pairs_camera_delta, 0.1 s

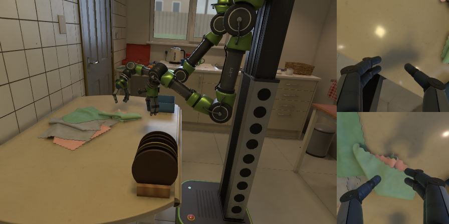R -329 -80 1433, -13 94 31, 69 -14 72, 50, tips 0 -35 146, 12 33 147, -12 33 147. L -95 -8 1130, -7 93 37, -44 -36 82, 50, tips 0 34 145, 12 -33 147, -12 -33 147. Base. Camera 1342, 6 -93 -36

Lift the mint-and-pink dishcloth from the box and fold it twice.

R: position x=+32 y=+6 z=-3 rotation rx=+2.0 ry=-3.9 rz=-3.5 thumb thumb_x=+0 thumb_y=+0 thumb_z=+0 index index_x=+0 index_y=+0 index_z=-1 middle middle_x=+0 middle_y=+0 middle_z=+0 | L: position x=+0 y=+0 z=+0 grip=+1 thumb thumb_x=+0 thumb_y=-1 thumb_z=+0 index index_x=+0 index_y=-1 index_z=+0 middle middle_x=+0 middle_y=+0 middle_z=+0
